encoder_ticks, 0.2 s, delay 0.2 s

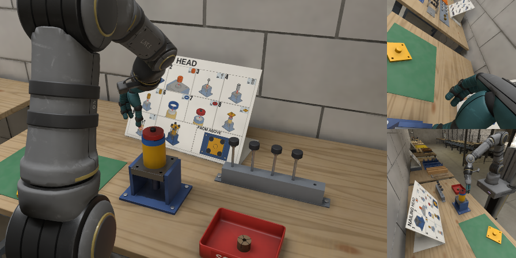R joints -11 13 -1 107 43 42 -76, 478 160 224, 0 0 -100, 53 85 0, 39, tips 13 13 105, 20 66 106, 5 65 105. Torso joints 569. Base. Camera -177 -264 605, 82 33 -47, 38 -93 0
1928,2196,2035,3263,2534,2528,1181,39,13,13,105,20,66,106,5,65,105,569,0,0,2048

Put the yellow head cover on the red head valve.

1828,2274,2089,3248,2555,2458,1154,35,13,16,105,20,63,106,5,63,105,568,0,0,2048
